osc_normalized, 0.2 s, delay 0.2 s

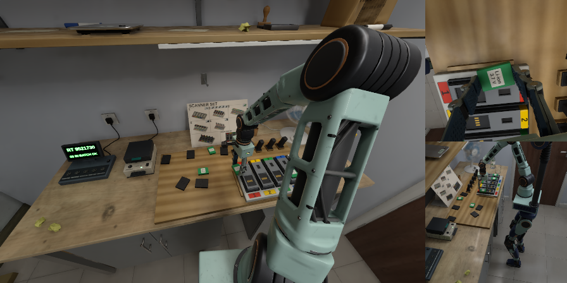R 453 -26 117, 1 0 -100, 96 29 1, 59. Base. Camera 3 130 703, 74 -4 -67, -5 -100 0

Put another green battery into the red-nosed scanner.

[-0.112, -0.116, -0.020, -0.008, 0.004, -0.077, 0.31, 0.000, 0.000, 0.000]
